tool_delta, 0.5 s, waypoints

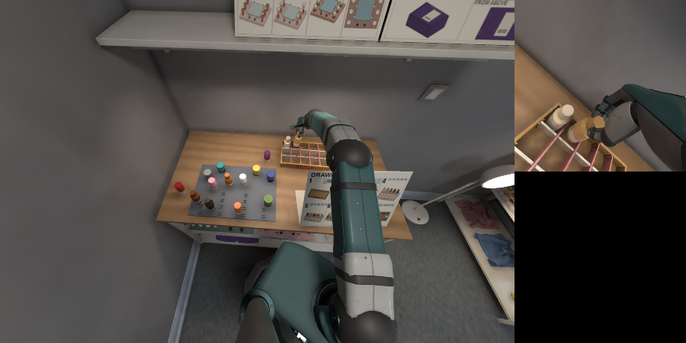R 236 704 689, 0 100 0, 5 0 100, 18, tips 15 29 124, 24 60 125, 6 62 125. Base. Head 35 58. Camera 850, 0 85 53, 100 0 0

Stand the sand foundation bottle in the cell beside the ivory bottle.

R502502514499498497486t501515496i499492498m500493497 B500500500
